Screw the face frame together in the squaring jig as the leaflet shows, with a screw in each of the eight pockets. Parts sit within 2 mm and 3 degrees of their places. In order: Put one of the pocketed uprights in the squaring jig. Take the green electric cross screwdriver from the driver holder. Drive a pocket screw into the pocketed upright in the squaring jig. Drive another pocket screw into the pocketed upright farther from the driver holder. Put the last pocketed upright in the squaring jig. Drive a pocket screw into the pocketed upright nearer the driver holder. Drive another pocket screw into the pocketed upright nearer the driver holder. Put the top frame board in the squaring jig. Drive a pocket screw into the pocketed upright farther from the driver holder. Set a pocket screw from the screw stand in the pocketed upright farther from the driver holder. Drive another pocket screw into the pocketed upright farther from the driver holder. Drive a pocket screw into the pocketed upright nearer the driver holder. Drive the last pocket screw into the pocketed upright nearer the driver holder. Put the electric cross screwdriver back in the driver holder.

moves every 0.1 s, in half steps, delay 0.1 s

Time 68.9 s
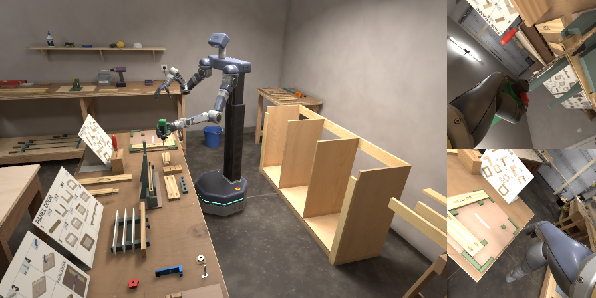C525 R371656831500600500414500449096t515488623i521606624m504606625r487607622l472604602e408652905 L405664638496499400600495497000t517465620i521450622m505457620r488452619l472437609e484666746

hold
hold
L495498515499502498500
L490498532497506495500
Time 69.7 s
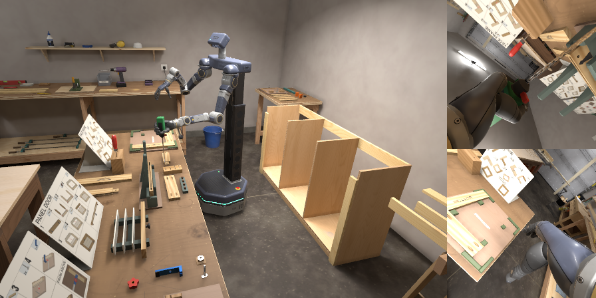C525 R371656831500600500414500449096t515488623i521606624m504606625r487607622l472604602e408652905 L398664652487492401598486488000t517465620i521450622m505457620r488452619l472437609e486670751

L464502601487516482500
L466506600485516484500
L466508600486518485500e509514537
L469508600488518484500e508512535
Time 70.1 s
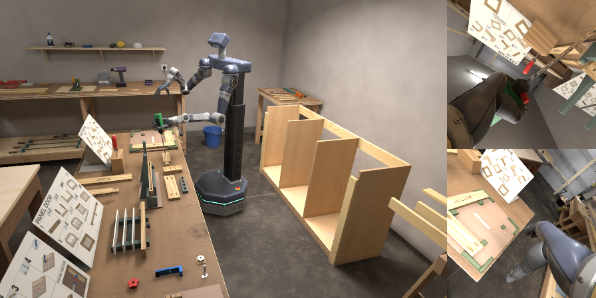C525 R371656831500600500414500449096t515488623i521606624m504606625r487607622l472604602e408652905 L389665674473483405594472479000t518465620i523450622m505457620r488452619l473436609e490675759

L469510600488516484500e510510531
L470512602486516485500e512510526
L471512601486516485500
L474514601488516484500
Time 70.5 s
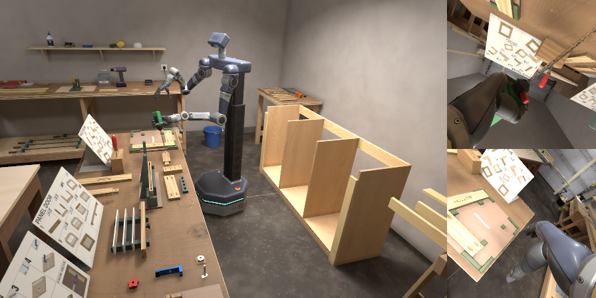C525 R371656831500600500414500449096t515488623i521606624m504606625r487607622l472604602e409652905 L382667696459477412586459471000t518465620i523450622m505457620r488452619l473436609e493677766

L474516601487516482500
L476518600485516484500
L477518602486518485500
L480522603488518484500
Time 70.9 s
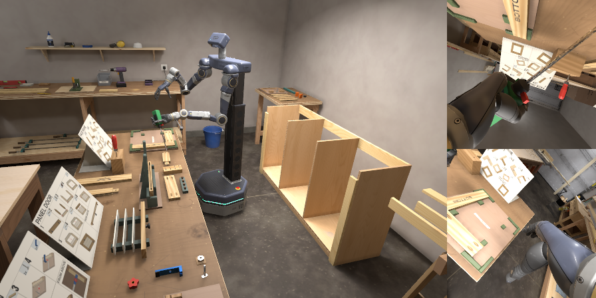C525 R371656831500600500414500449096t515488623i521606624m504606625r487607622l472604602e408652905 L375671719446474420576445466000t518465620i523450622m505457620r488452619l473436609e495679771

L481522602488516484500
L483522601488516484500
L483524601487518482500
L485526599485518484500
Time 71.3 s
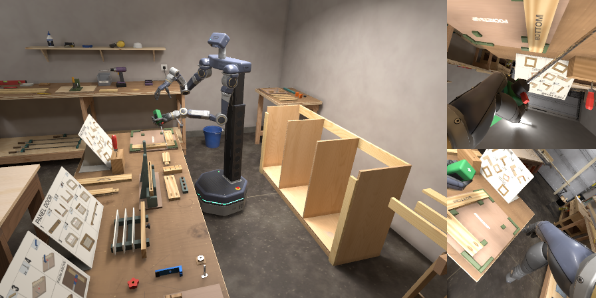C525 R371656831500600500414500449096t515488623i521606624m504606625r487607622l472604602e408652905 L370677742433473431564432464000t518465620i523450622m505457620r488452619l473436609e496679774

L487526600486518485500
L490528601488516484500
L492528600487516482500
L492530597487518482500
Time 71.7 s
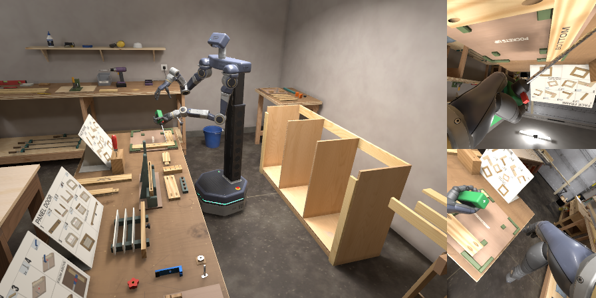C525 R371656831500600500414500449096t515488623i521606624m504606625r487607622l472604602e408652905 L366683765421475443551421465000t518465620i523450622m505457620r488452619l473436609e495679775

L494530596488518484500
L497530596488516484500
L499530595487516482500
L501530592487518482500
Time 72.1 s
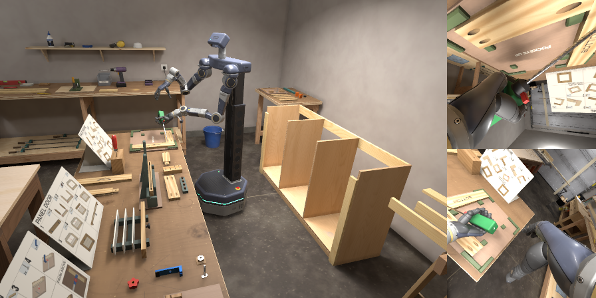C525 R371656832500600500414500449096t515488623i521606624m504606625r487607622l472604602e408652905 L364690786412480456536412469000t517465620i523450622m505457620r488452619l473436609e490678776

L502530586488518484500
L504530578489514486500
L504528552493510488500
L504526526497506492500
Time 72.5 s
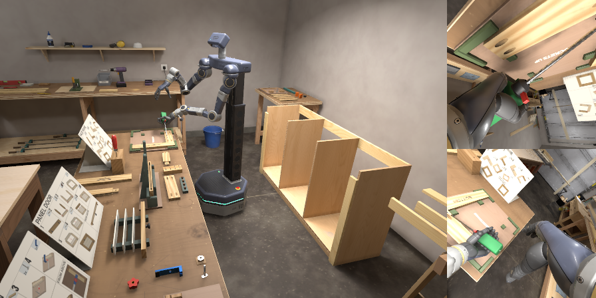C525 R371656832500600500414500449096t515488623i521606624m504606625r487607622l472604602e408652905 L364698805406486469523406474000t517465620i523450622m505457620r488452619l473436609e483676778

L504518507
L503510501500502500500t501473488l501501500
hold
L504500500
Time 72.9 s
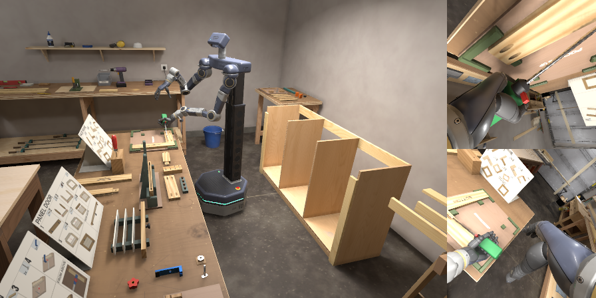C525 R371656831500600500414500449096t515488623i521606624m504606625r487607622l472604602e408652905 L364702807405487471520405475000t518464620i523450622m505457620r488452619l473436609e482675779

hold
hold
hold
hold
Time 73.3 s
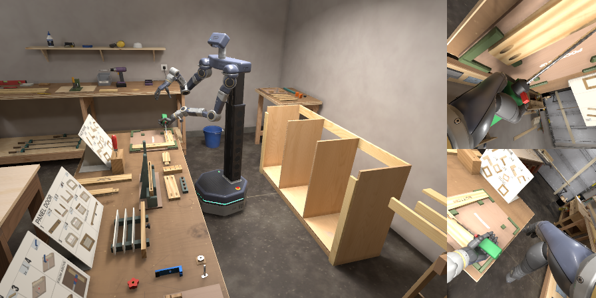C525 R371656832500600500414500449096t515488623i521606624m504606625r487607622l472604602e408652905 L364702807405487471520405475000t518464619i523450622m505457620r488452619l473436609e482676779

L503498498
L502498496
hold
hold
hold
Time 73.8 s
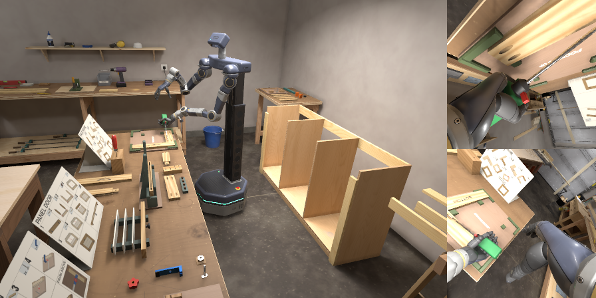C525 R371656832500600500414500449096t515488623i521606624m504606625r487607622l472604602e408652905 L364702807405487471520405475000t518464619i523450622m505457620r488452619l473436609e483676779

L504500500
L506502498
L509506499501502497500
L509508499
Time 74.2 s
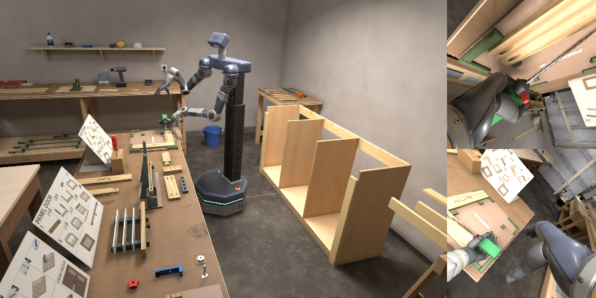C525 R371656832500600500414500449096t515488623i521606624m504606625r487607622l472604602e408652905 L364703807405487471520405475000t518464619i523450622m505457620r488452619l473436609e483676779

L507508496500502500500
L506508494
L505508492
L506508491
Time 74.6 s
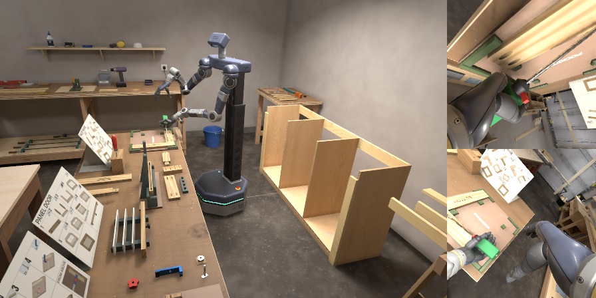C525 R371656832500600500414500449096t515488623i521606624m504606625r487607622l472604602e408652905 L365705806405488472520405475000t518464619i523450622m505457620r488452619l473436609e484676778

L507506489502500499500
L508502486
L505502482
L505502482
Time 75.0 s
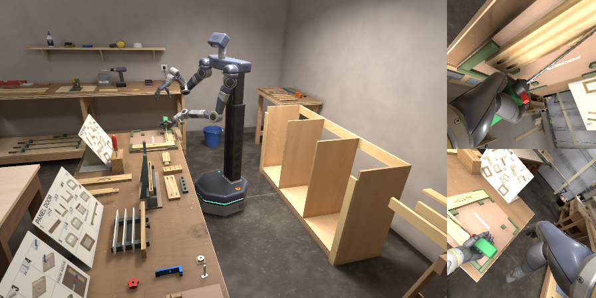C525 R371656832500600500414500449096t515488623i521606624m504606625r487607622l472604602e408652905 L366707804405488472519405475000t518464619i523450622m505457620r488452619l473435609e486677778

L507502484
L507502484
L507502484
L508502486
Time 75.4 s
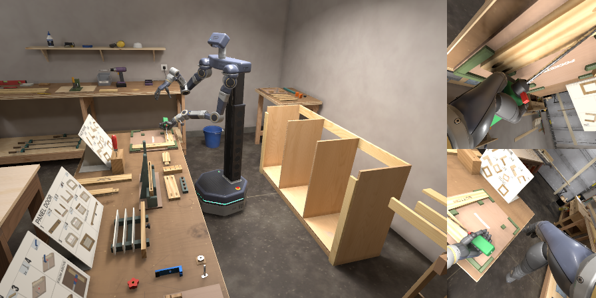C525 R371656832500600500414500449096t515488623i521606624m504606625r487607622l472604602e408652905 L367708800405488472519405475000t518464619i523450622m505457620r488452619l473435609e488678777

L506502487
L507504481t502474489i497516493
L507506477
L507510474
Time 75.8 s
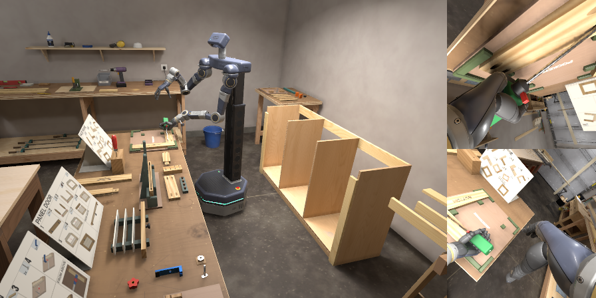C525 R371656832500600500414500450096t515488623i521606624m504606625r487607622l472604602e408652905 L368708799405487473520405474000t517464619i522450622m505457620r488452619l473436609e490678776

L507512470
L508512467t503475489l500501500
L506514465
L506516465
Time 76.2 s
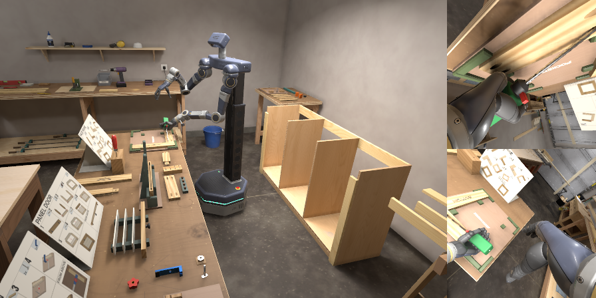C525 R371656832500600500414500450096t515488623i521606624m504606625r487607622l472604602e408652905 L368707798405487472520406474000t516464619i520449623m505457620r488452619l472436609e490678776

L506516465
hold
L506518465
hold
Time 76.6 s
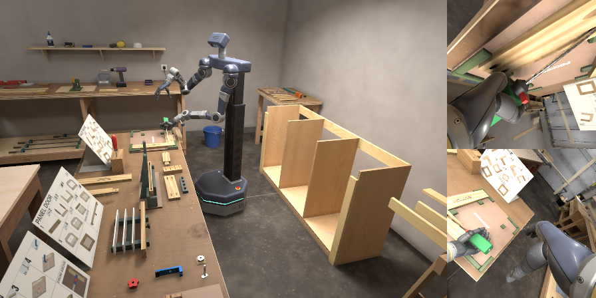C525 R371656832500600500414500450096t515488623i521606624m504606625r487607622l472604602e408652905 L368707798405487471521406474000t516464619i520449623m505457620r488452619l471435609e491678776

L509518466
L509518466
L508518464
hold
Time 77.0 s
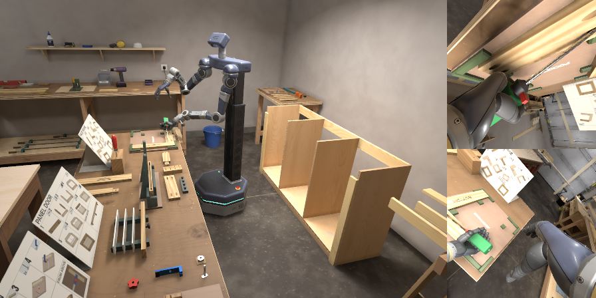C525 R371656832500600500414500450096t515488623i521606624m504606625r487607622l472604602e408652905 L368707797405487471521406474000t516464619i520449623m505457620r488452619l471435609e491678776

hold
L508520464
hold
hold
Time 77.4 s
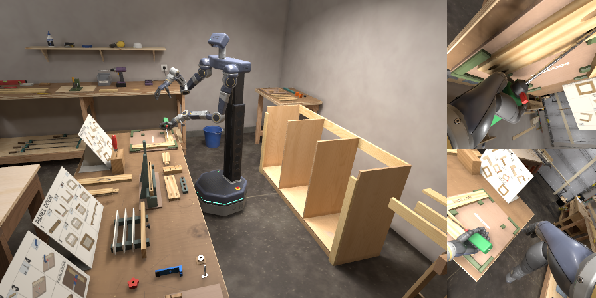C525 R371656832500600500414500449096t515488623i521606624m504606625r487607622l472604602e408652905 L368707797405487471521406474000t516464619i520449623m505457620r488452619l471435609e491678776

L508520464
hold
hold
L508520464
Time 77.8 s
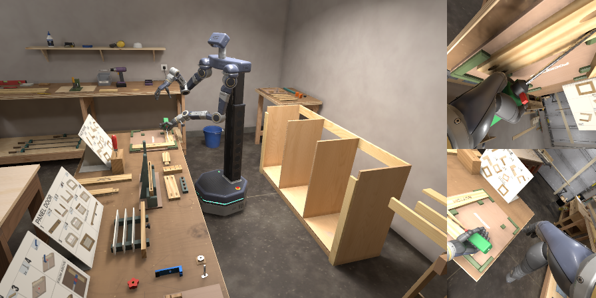C525 R371656832500600500414500450096t515488623i521606624m504606625r487607622l472604602e408652905 L369707797405487471521406474000t516464619i520449623m505457620r488452619l471435609e491678776

hold
L508520464
hold
L508520464
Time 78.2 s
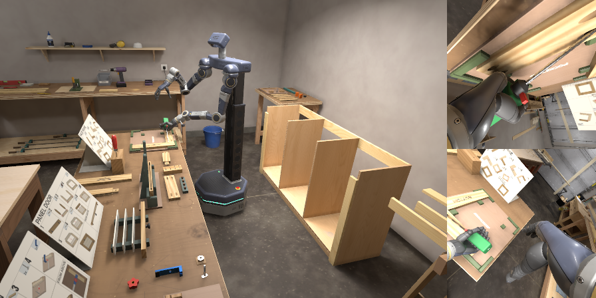C525 R371656832500600500414500450096t515488623i521606624m504606625r487607622l472604602e408652905 L369708796405487471521406474000t516464619i520449623m505457620r488452619l471435609e491678776

hold
L508520464
hold
L508522464
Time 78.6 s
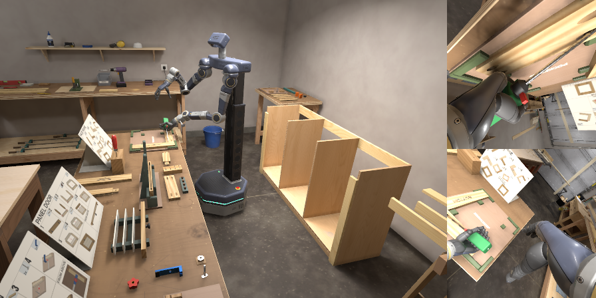C525 R371656832500600500414500450096t515488623i521606624m504606625r487607622l472604602e408652905 L369708796405487470521406474000t516464619i520449623m505457620r488452619l471435609e492678776

hold
hold
L508522464
hold
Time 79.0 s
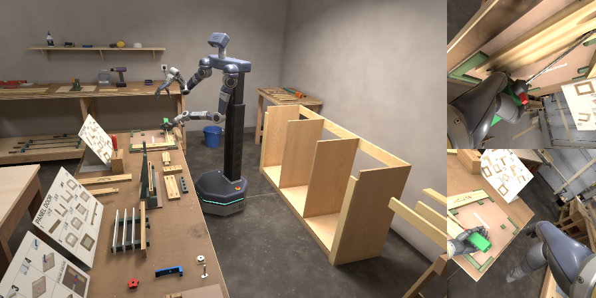C525 R371656832500600500414500450096t515488623i521606624m504606625r487607622l472604602e408652905 L369708795405487470521406474000t516464619i520449623m505457620r488452619l471435609e492678776

hold
L509522466
L509522466
L508522464
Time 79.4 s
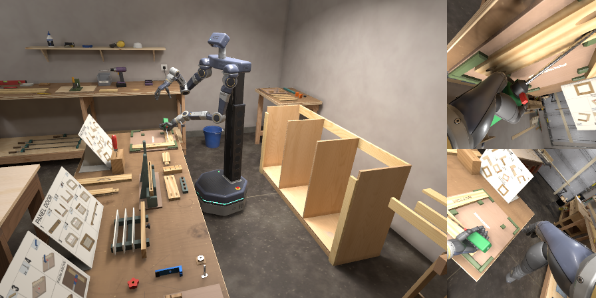C525 R371656832500600500414500450096t515488623i521606624m504606625r487607622l472604602e408652905 L369708795406486470522406474000t515464619i520449623m505457620r488452619l470435609e492679776

hold
hold
hold
hold
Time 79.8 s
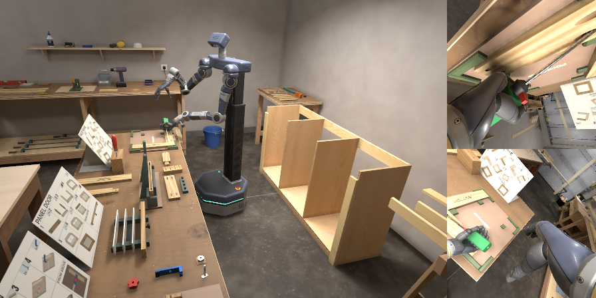C525 R371656832500600500414500450096t515488623i521606624m504606625r487607622l472604602e408652905 L369708795406486470523406474000t515464619i520450623m505457620r488452619l470435609e492679776

hold
L509522473
L506518480
L501512494
L499506513
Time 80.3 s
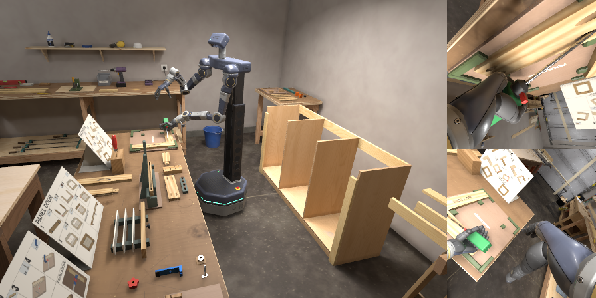C525 R371656832500600500414500449096t515488623i521606624m504606625r487607622l472604602e408652905 L369708795406486470523406475000t516464619i520450623m505457620r488452619l470435609e492679776

L495496529
L492482543
L492466548
L494456539
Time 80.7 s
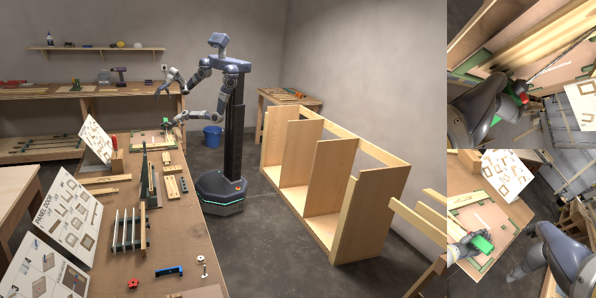C525 R371656831500600500414500449096t515488623i521606624m504606625r487607622l472604602e408652905 L367707800405488471520405475000t517464619i520450623m505457620r488452619l471435609e488677777

L502458511500496500500
L512466478501488502500e509502506
L524476447501482502500
L531482429501480502500
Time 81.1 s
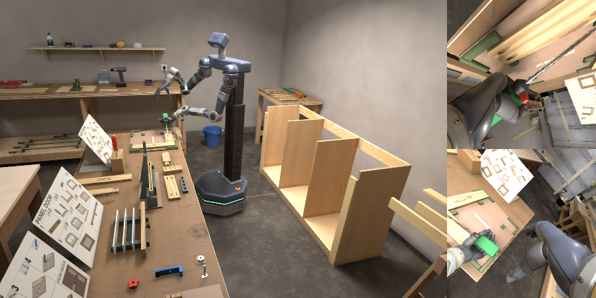C525 R371656832500600500414500450096t515488623i521606624m504606625r487607622l472604602e408652905 L367699803406487468521405476000t517464619i520450623m505457620r488452619l471435609e486677778

L534486419500478504500
L537486420500476504500
L537486420499476503500
L536486418499476503500
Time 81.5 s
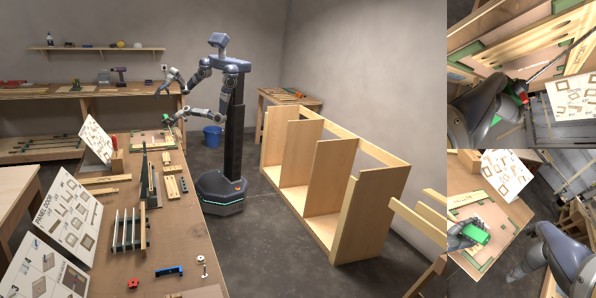C525 R371656831500600500414500449096t515488623i521606624m504606625r487607622l472604602e408652905 L374696786413485453527406479000t517464619i520450623m505457620r488452619l471435609e495679777

L538486417499476503500
L538484414500476504500t501475490l501502500
L540484413502476503500
L543486414501476502500
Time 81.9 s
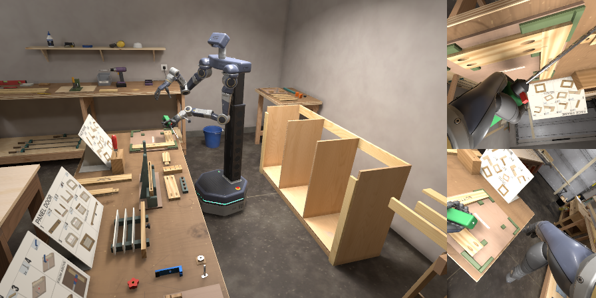C525 R371656832500600500414500450096t515488623i521606624m504606625r487607622l472604602e409652905 L382693767423483439532407485000t517464619i520450623m505457620r488452619l471436609e502680778

L544486413499478503500
L543484411500478504500
L546484412500476504500
L546484412499476503500
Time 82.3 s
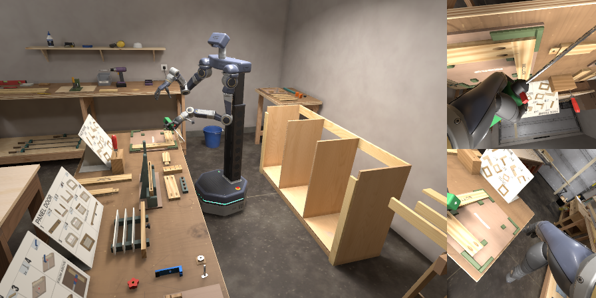C525 R371656831500600500414500449096t515488623i521606624m504606625r487607622l472604602e409652905 L392690747435481427537407491000t517464619i520449623m505457620r488452619l471436609e509681779

L548486411501476502500
L548484408502476503500
L551484409500476504500
L552484410499478503500
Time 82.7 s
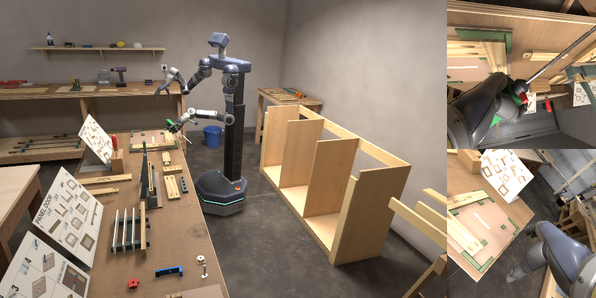C525 R371656831500600500414500449096t515488623i521606624m504606625r487607622l472604602e409652905 L403687727449480416540408498000t517464619i520449623m505457620r488452619l471436609e512681781

L554484409499478503500
L554484409502478503500
L554484409502478503500
L555484411499478503500
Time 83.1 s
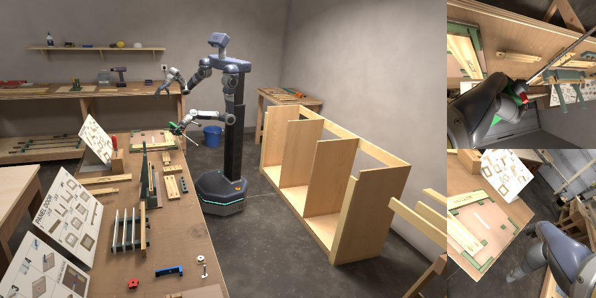C525 R371656831500600500414500449096t515488623i521606624m504606625r487607622l472604602e409652905 L415684707465479409541409505000t517464619i520449623m505457620r488452619l471436609e512681781

L558486412499478503500
L558484412500478504500
L558484412502478503500
L561484412501478502500
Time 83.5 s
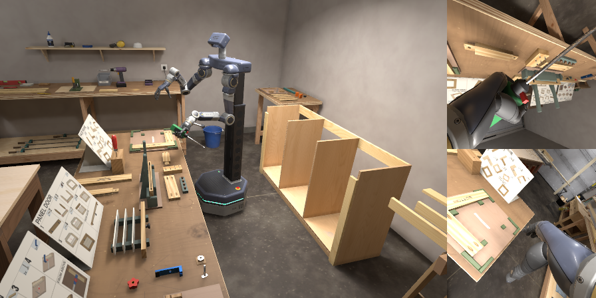C525 R371656831500600500414500449096t515488623i521606624m504606625r487607622l472604602e409652905 L428681687481477405542410513000t517464619i520449623m505457620r488452619l471436609e509681780

L562484414499478503500
L563484416500478504500
L563484416502478503500
L563484416502480503500
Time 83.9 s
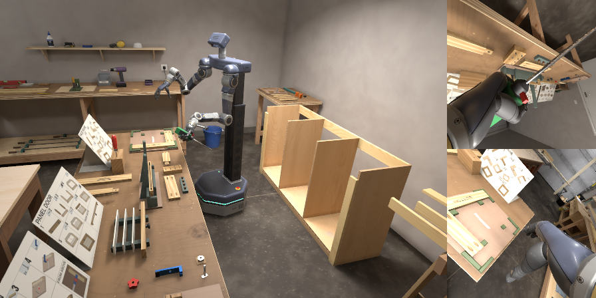C525 R371656831500600500414500449096t515488623i521606624m504606625r487607622l472604602e409652905 L441678667498477403541411520000t517464619i520449623m505457620r488452619l471436609e504680775

L565486416500480504500
L567484418500478504500
L567484418501478502500
L568484420501480502500
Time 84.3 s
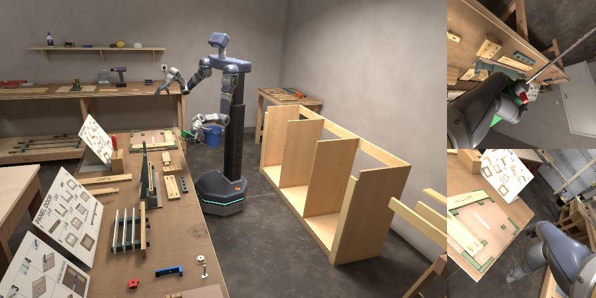C525 R371656831500600500414500449096t515488623i521606624m504606625r487607622l472604602e409652905 L456675648514477404539412527000t517464619i520449623m505457620r488452619l471436609e498678766

L567486422500482504500
L563486427500482504500
L547488447501486502500
L529490467501492502500
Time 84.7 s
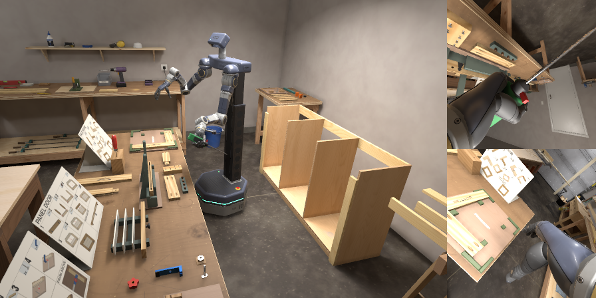C525 R371656831500600500414500449096t515488623i521606624m504606625r487607622l472604602e409652905 L471672631529477407536413533000t517464619i520449623m505457620r488452619l471436609e493674755

L515494486501496502500
hold
Lt501475490l500502500
L500498504501500502500
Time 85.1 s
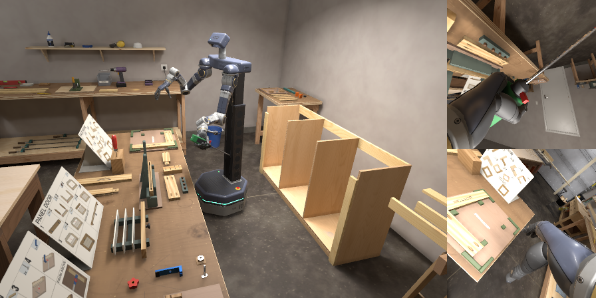C525 R371656831500600500414500449096t515488623i521606624m504606625r487607622l472604602e409652905 L475671626533477408535413534000t517464619i520449623m505457620r488452619l471436609e492672751

hold
Ll502503500 B502504503
L501496502 B506510507
L503498498501500502500 B510518512
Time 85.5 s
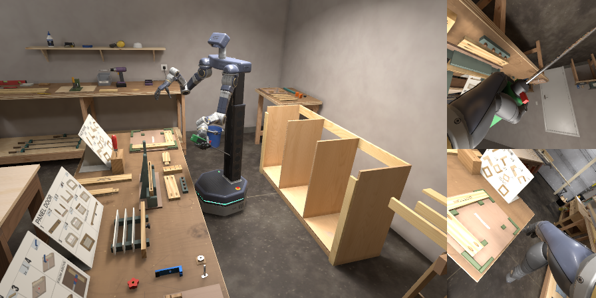C525 R371656831500600500414500449096t515488623i521606624m504606625r487607622l472604602e408652904 L476671626533477408536413534000t517464619i520449623m505457620r488452619l470437609e493672751

B514525517
B517532522
B521539527
L503500498 B523544531
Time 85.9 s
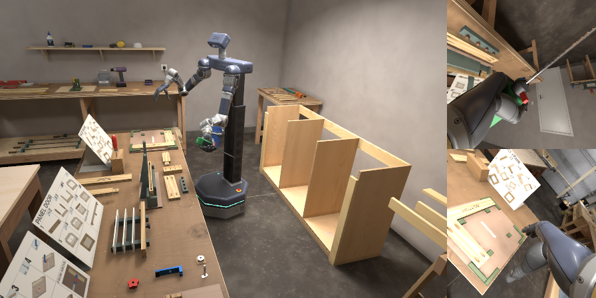C525 R372656812500600500417500445096t515488623i521606624m504606625r487607622l472604602e405652888 L487671613538477410534413536000t517464619i520449623m505457620r488452619l471438609e497672738

B526549534
B528553537
B530557539
B531559541
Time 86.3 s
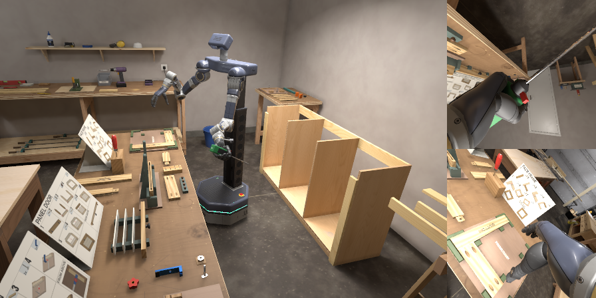C525 R377656775500600500423500437096t515488623i521606624m504606625r487607622l472604602e402652854 L511671589547477415530413540000t517464619i520449623m505457620r488452619l471438609e509672715

B531561542
Lt500475490 B532562543
B532562543
B531561542
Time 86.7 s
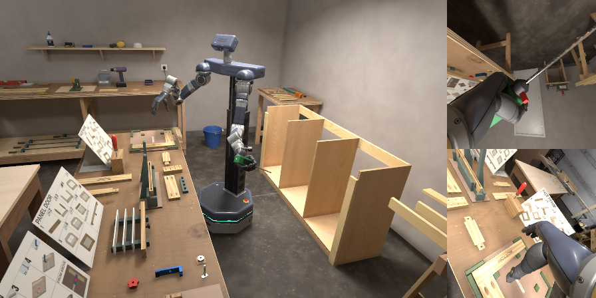C525 R388656729500600500431500427096t515488623i521606624m504606625r487607622l472604602e403652811 L545671562558478421525413543000t517464619i520450623m505457620r488452619l471438609e527672687

B530559540
B529555538
B527551536
B525547533
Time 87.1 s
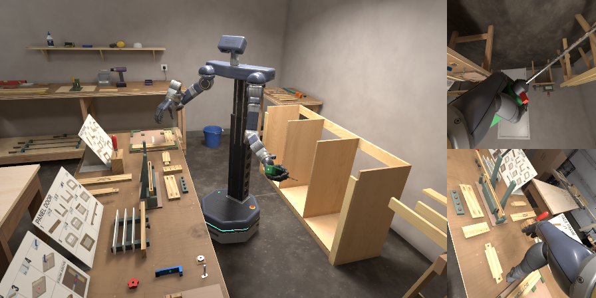C525 R405656687500600500441500419096t515488623i521606624m504606625r487607622l472604602e410652770 L582672540567478429519413546000t516464619i520450623m505457620r488452619l471438609e548672662

B522542529
B519535525
B516529520
B512522515
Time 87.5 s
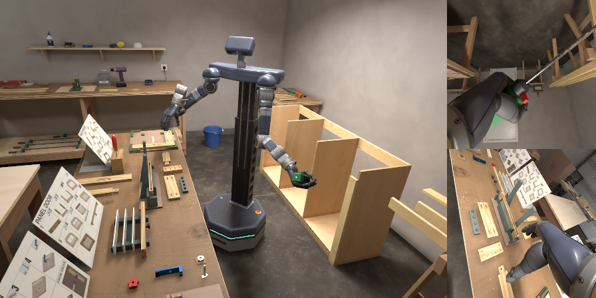C525 R421656657500600500449500414096t515488623i521606624m504606625r487607622l472604602e417652741 L610672527573478435515413547000t516464619i520450623m505457620r488452619l471438609e565672646

B508515510
B504507506
hold
hold
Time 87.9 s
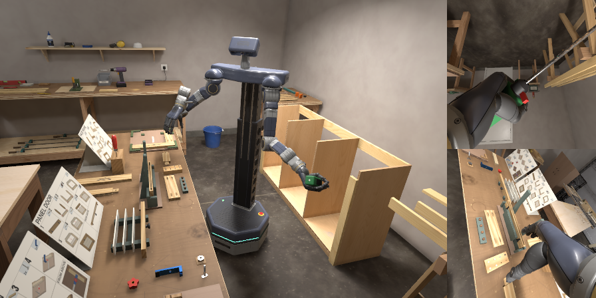C525 R427656647500600500451500413096t515488623i521606624m504606625r487607622l472604602e421652730 L621672523575478438514413548000t516464619i520450623m505457620r488452619l471438609e572672640

hold
hold
hold
hold
